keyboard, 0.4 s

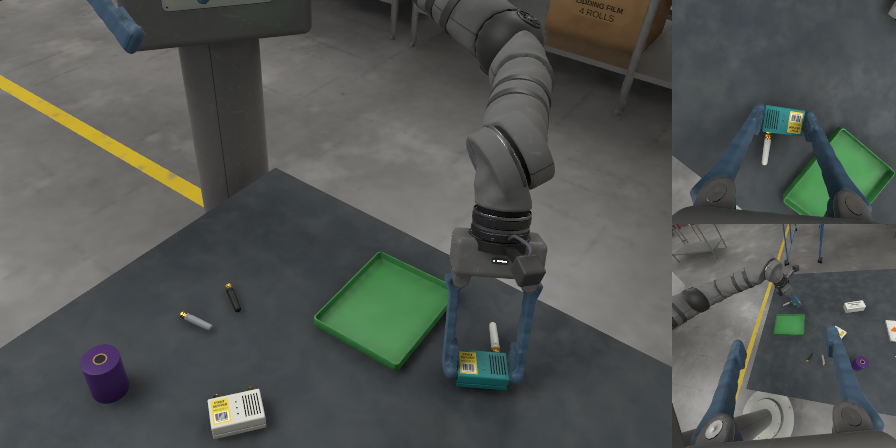R -184 289 705, 75 58 -32, -41 2 -91, 124. L 178 623 479, -4 92 -39, -100 0 10, 59. Camera 653, 0 65 76, 100 -1 0

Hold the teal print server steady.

R> d55 f16 s15 i22 e20 l5 x73 L> a1 r48 w6 i1 q5 j5 x14
